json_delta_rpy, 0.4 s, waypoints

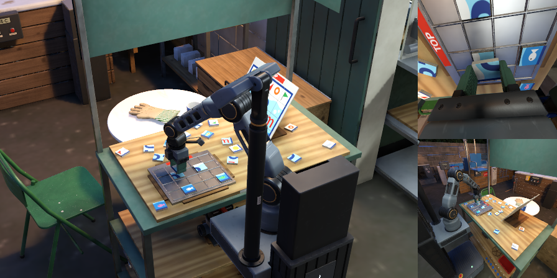R 463 185 86, -1 -1 -100, -100 -5 1, 45. Base. Camera -1122 898 1419, 72 -39 -57, -48 -88 -1

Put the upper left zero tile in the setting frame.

{"arm": {"position": {"x": 9.6, "y": 51.9, "z": -19.9}, "rotation": {"roll": 0.5, "pitch": -0.3, "yaw": -3.7}, "grip": 0.38}, "base": {"forward": 0.1, "left": 0.0, "turn_left": 0.0}}
